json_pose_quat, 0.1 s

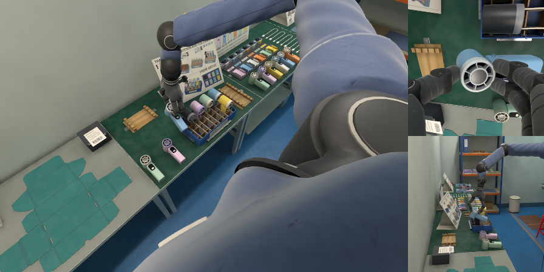R 699 -340 1025, 20 3 -98, -98 0 -20, 42, tips 0 -32 176, 15 32 178, -15 32 178. Base. Camera 112 -54 1721, 42 -35 -83, -64 -77 0
{"arm": {"position": [0.699, -0.340, 1.025], "rotation": [0.081, -0.705, 0.702, -0.058], "gripper": 0.042, "thumb": [0.000, -0.032, 0.176], "index": [0.015, 0.032, 0.178], "middle": [-0.015, 0.032, 0.178]}, "base": [0.000, 0.000, 0.000]}

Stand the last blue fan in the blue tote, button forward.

{"arm": {"position": [0.672, -0.369, 1.036], "rotation": [0.137, -0.699, 0.696, -0.096], "gripper": 0.027, "thumb": [0.000, -0.009, 0.168], "index": [0.015, 0.013, 0.173], "middle": [-0.015, 0.013, 0.173]}}
